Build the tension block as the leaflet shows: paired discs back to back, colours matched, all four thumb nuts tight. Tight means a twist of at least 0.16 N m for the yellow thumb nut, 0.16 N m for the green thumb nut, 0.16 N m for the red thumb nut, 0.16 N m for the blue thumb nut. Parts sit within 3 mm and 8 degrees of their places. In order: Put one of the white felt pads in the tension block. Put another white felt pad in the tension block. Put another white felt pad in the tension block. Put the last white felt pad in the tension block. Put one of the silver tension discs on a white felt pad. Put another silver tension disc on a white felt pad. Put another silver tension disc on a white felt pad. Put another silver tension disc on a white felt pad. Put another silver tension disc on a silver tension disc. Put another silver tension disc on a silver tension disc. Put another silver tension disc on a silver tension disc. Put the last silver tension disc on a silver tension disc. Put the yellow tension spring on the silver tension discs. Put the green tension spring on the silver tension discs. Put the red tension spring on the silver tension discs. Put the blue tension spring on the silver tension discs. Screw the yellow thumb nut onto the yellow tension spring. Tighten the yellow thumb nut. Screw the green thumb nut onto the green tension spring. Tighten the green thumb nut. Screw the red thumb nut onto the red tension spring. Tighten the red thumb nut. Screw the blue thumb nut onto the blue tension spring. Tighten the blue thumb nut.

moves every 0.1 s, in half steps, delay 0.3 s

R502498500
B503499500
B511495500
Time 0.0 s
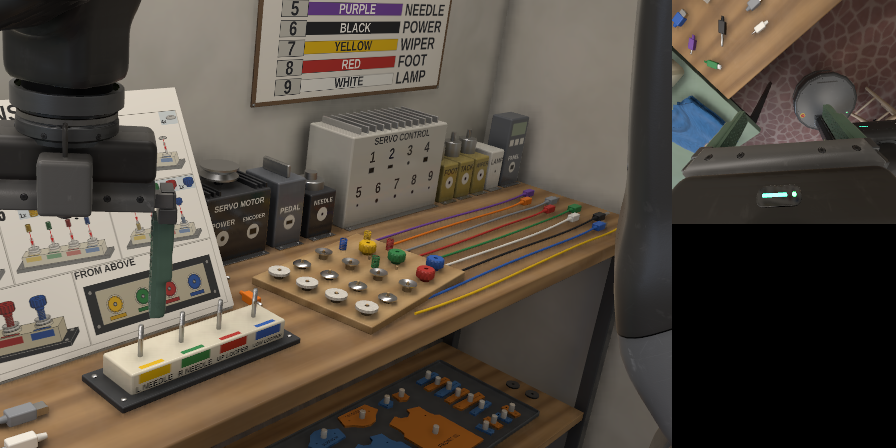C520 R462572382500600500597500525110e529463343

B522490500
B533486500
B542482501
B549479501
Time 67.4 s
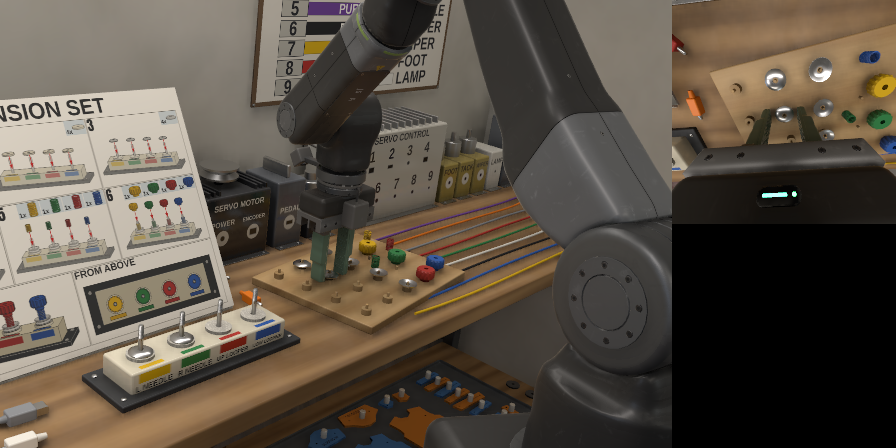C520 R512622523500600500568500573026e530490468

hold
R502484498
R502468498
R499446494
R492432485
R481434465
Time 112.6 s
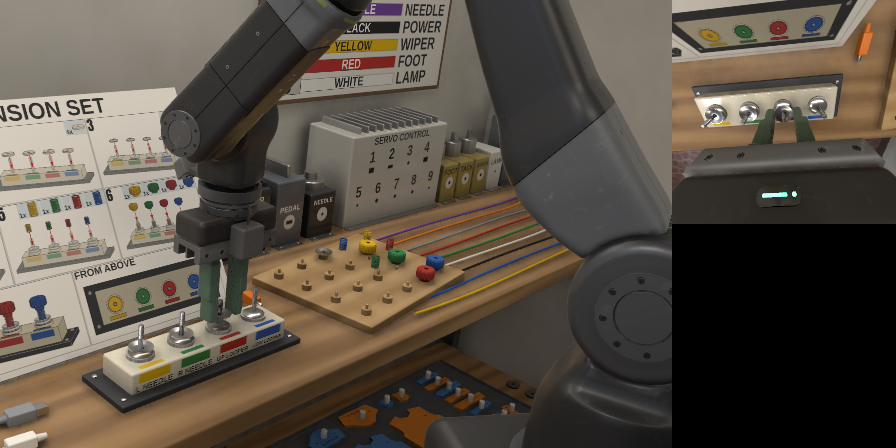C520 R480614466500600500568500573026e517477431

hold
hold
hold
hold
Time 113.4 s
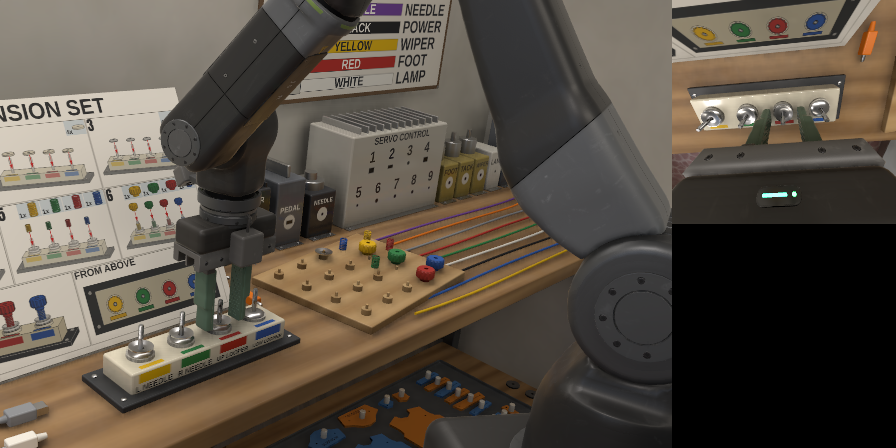C520 R480615467500600500568500573037e516478432

R505456505
R508450513
R516456537
R526470563
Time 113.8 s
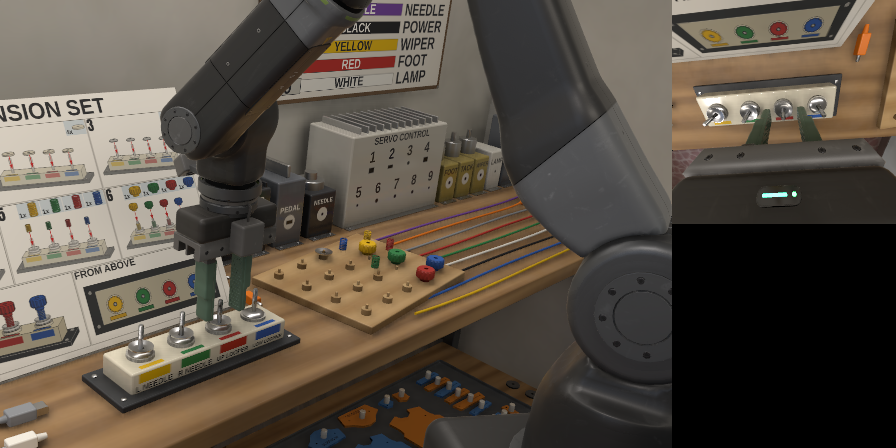C520 R480608467500600500568500573037e520475430

R535484583
R538492593
R539496597
R541500596
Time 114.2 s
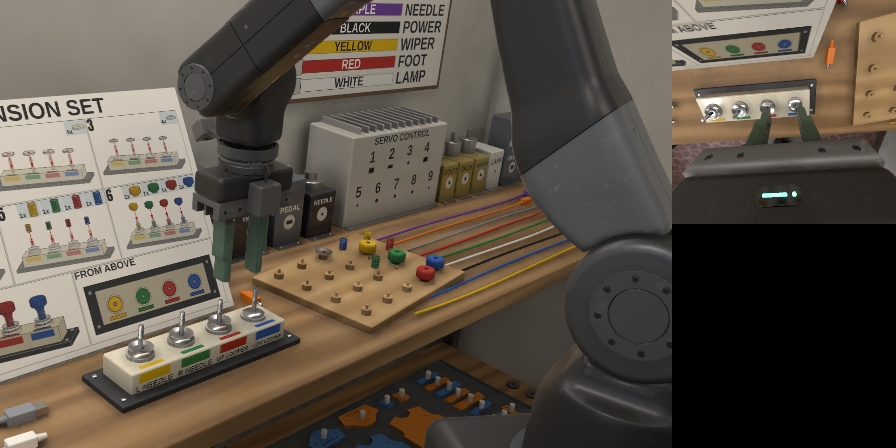C520 R486603482500600500568500573037e526473435

R541500596
R539498595
R539498597
R541498596
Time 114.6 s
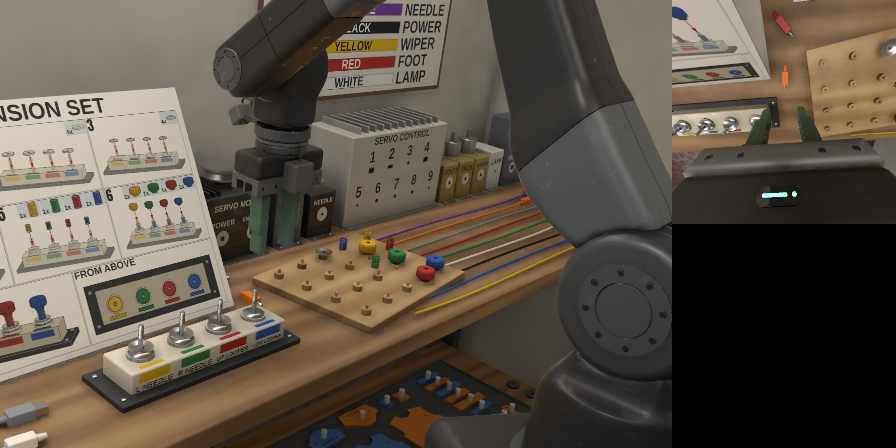C520 R494603501500600500568500573037e528477447

R541498596
R538502593
R535516587
R532530576
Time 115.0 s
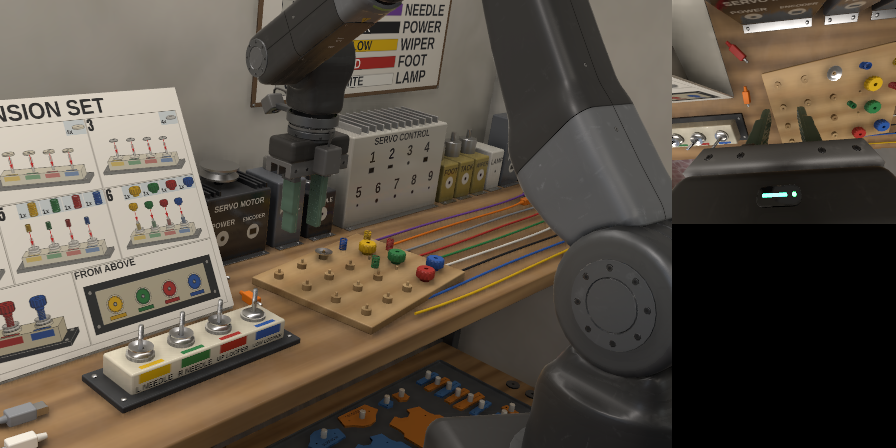C520 R503602523500600500568500573037e531483459

R524544554
R513552530
R506544513
R504528503
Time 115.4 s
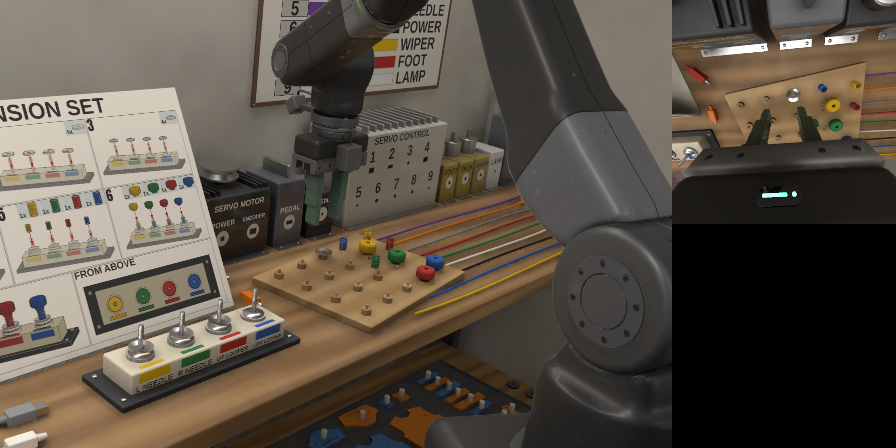C520 R509609539500600499568500573037e532491471

R500512498
R500502498
hold
hold
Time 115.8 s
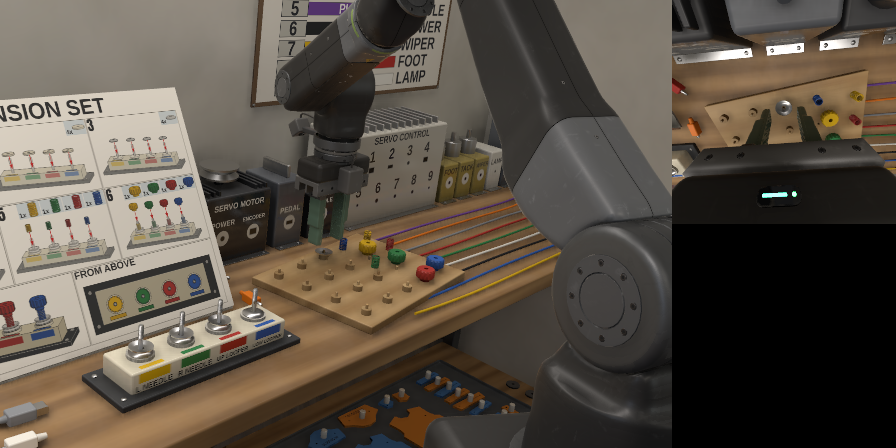C520 R510616541500600500568500573037e531496475

hold
R502500498
R502504498
R502508498
R502510498
R500510498
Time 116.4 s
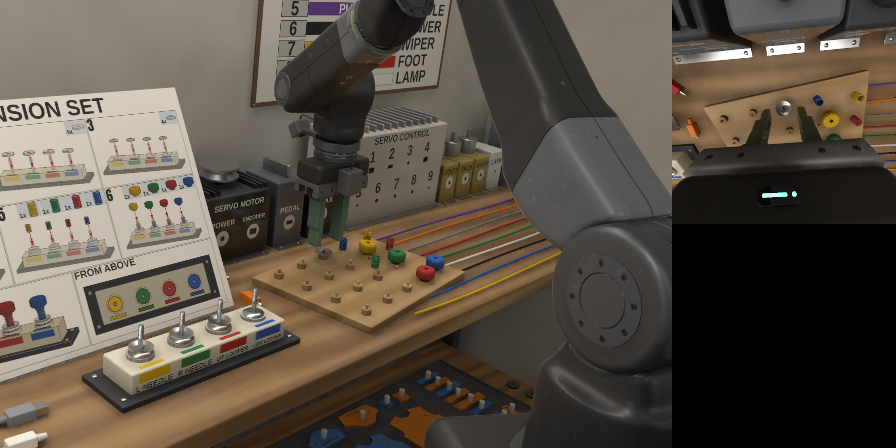C520 R510617541500600500568500573037e531496475

R500510500
R500508500
R502508498
R502506498
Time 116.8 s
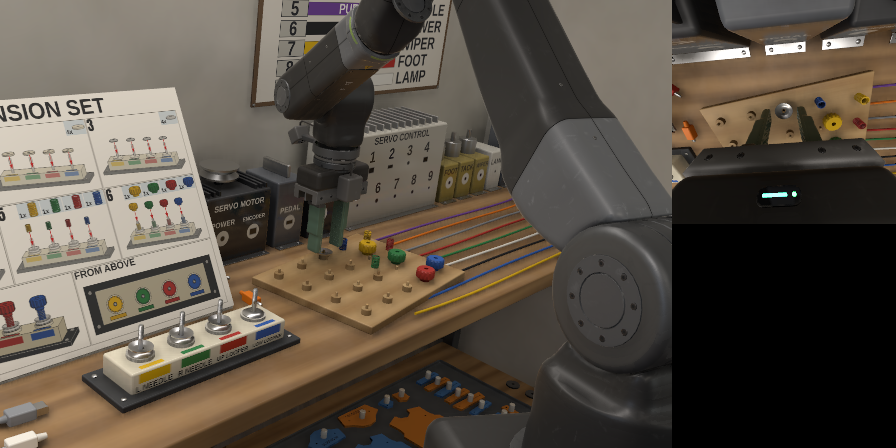C520 R510619541500600500568500573037e530497476

hold
R500500498
R500500498500500500477
hold
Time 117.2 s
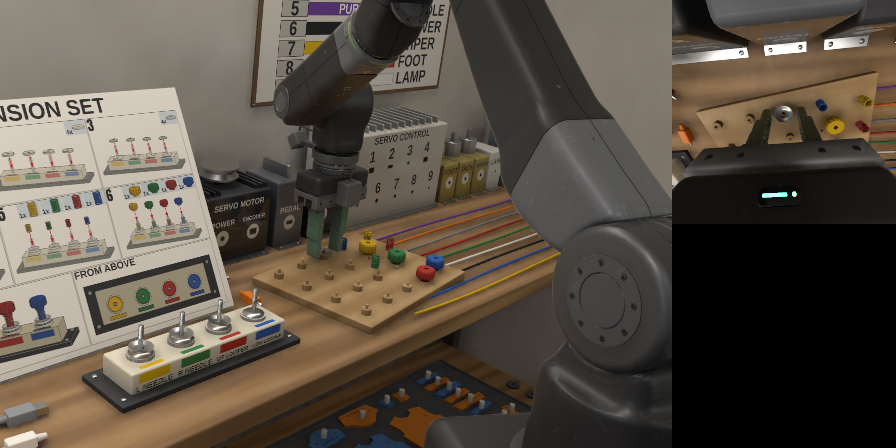C520 R510621541500600500568500573037e530498477

R502498498
hold
hold
hold
hold
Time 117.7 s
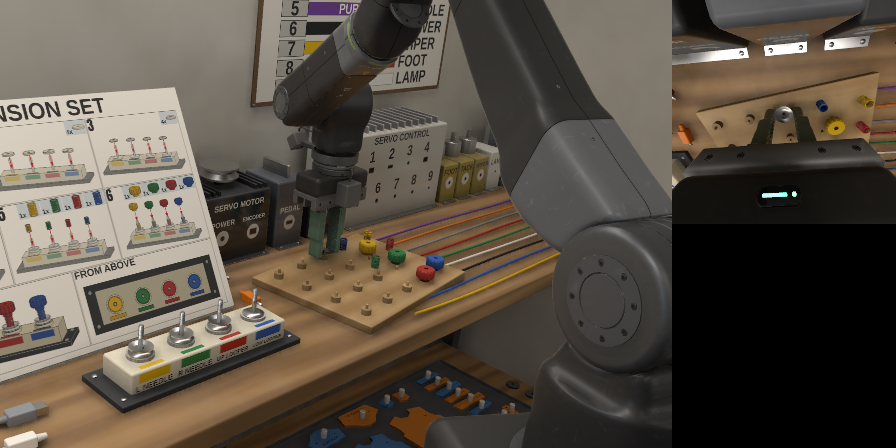C520 R510621541500600500568500573026e530498477

hold
R500484498
R500468498
R500446490
R495432479
R489436456
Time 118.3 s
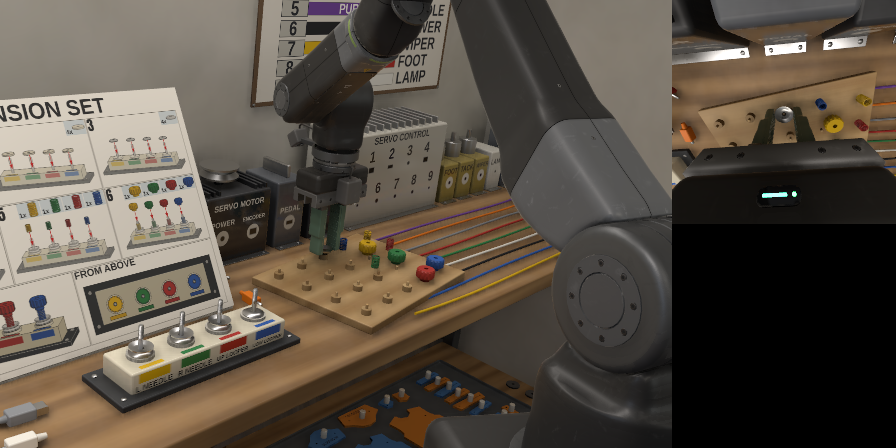C520 R510618541500600500568500573026e531496476

R480450432
R473470413
R469488400
R468498396
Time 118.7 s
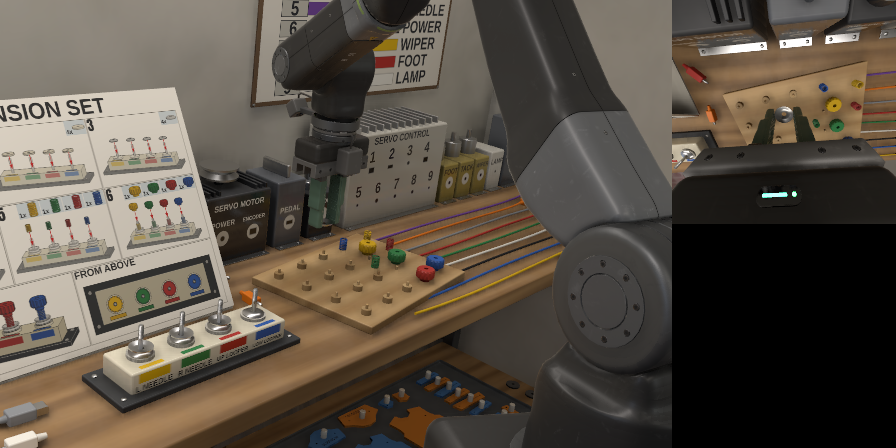C520 R507605532500600500568500573026e532486465

R470498396
R470498396
R470498396
R470500396
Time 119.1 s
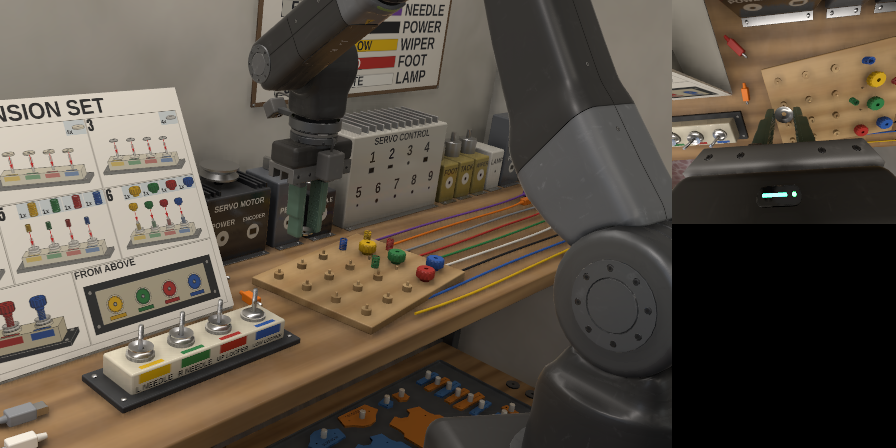C520 R500604510500600501568499573026e530479452

R469502400
R473504413
R481508430
R489514454
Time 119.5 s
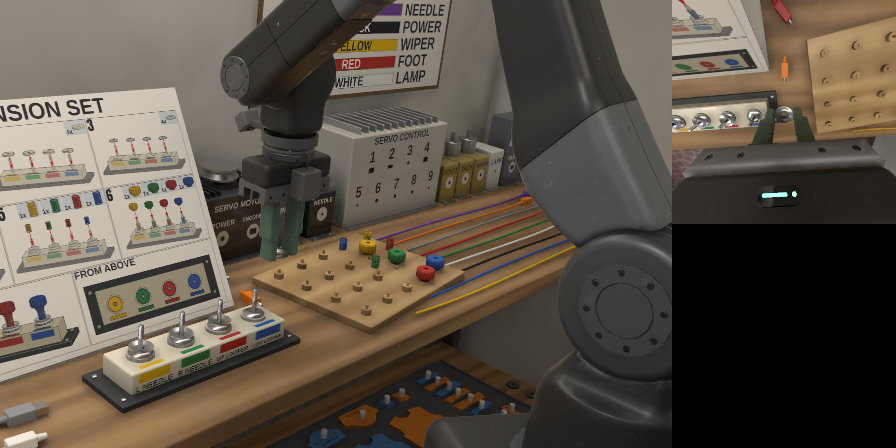C520 R492604485500600501568499573026e528474439

R496516477
R499512492
hold
hold
